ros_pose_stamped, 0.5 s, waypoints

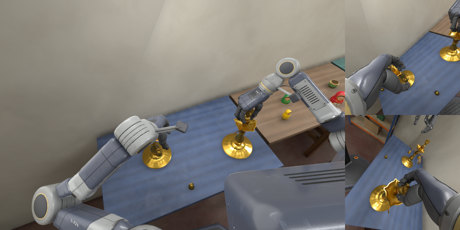R 474 -224 224, -4 -4 -100, 0 100 -4, 18, tips 15 29 124, 25 62 125, 6 63 125, -10 43 56, -22 41 51. L 413 118 303, -3 -18 -98, -99 17 0, 44, tips 15 -17 124, 23 -76 125, 7 -77 125, -10 -40 66, -21 -39 60. Base. Camera 67 128 842, 63 -7 -77, -21 -97 -8
right_pose: {position: {x: 0.4744, y: -0.2236, z: 0.2236}, orientation: {x: 0.000, y: -1.000, z: 0.019, w: 0.021}}
right_gripper: {position: 0.0182}
right_thumb: {thumb_x: 0.0149, thumb_y: 0.0292, thumb_z: 0.1239}
right_index: {index_x: 0.0246, index_y: 0.0617, index_z: 0.1252}
right_middle: {middle_x: 0.0065, middle_y: 0.0631, middle_z: 0.1251}
right_ring: {ring_x: -0.0099, ring_y: 0.0432, ring_z: 0.0562}
right_little: {little_x: -0.0218, little_y: 0.0415, little_z: 0.0508}
left_pose: {position: {x: 0.4135, y: 0.1182, z: 0.3029}, orientation: {x: 0.641, y: -0.762, z: 0.058, w: 0.069}}
left_gripper: {position: 0.0441}
left_thumb: {thumb_x: 0.0146, thumb_y: -0.0173, thumb_z: 0.1242}
left_index: {index_x: 0.0234, index_y: -0.0763, index_z: 0.1255}
left_middle: {middle_x: 0.0065, middle_y: -0.0765, middle_z: 0.1253}
left_ring: {ring_x: -0.0096, ring_y: -0.0405, ring_z: 0.0664}
left_little: {little_x: -0.0214, little_y: -0.0388, little_z: 0.0596}
base: {forward: 0.0000, left: 0.0000, turn_left: 0.000}

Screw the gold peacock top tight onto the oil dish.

right_pose: {position: {x: 0.4741, y: -0.2240, z: 0.2228}, orientation: {x: -0.210, y: -0.977, z: 0.014, w: 0.027}}
right_gripper: {position: 0.0030}
right_thumb: {thumb_x: 0.0187, thumb_y: 0.0542, thumb_z: 0.1148}
right_index: {index_x: 0.0211, index_y: 0.0483, index_z: 0.1203}
right_middle: {middle_x: 0.0059, middle_y: 0.0503, middle_z: 0.1193}
right_ring: {ring_x: -0.0100, ring_y: 0.0434, ring_z: 0.0561}
right_little: {little_x: -0.0211, little_y: 0.0407, little_z: 0.0515}
left_pose: {position: {x: 0.4134, y: 0.1184, z: 0.3029}, orientation: {x: 0.641, y: -0.762, z: 0.058, w: 0.069}}
left_thumb: {thumb_x: 0.0147, thumb_y: -0.0174, thumb_z: 0.1242}
left_index: {index_x: 0.0234, index_y: -0.0762, index_z: 0.1254}
left_ring: {ring_x: -0.0096, ring_y: -0.0406, ring_z: 0.0665}
left_little: {little_x: -0.0212, little_y: -0.0388, little_z: 0.0596}
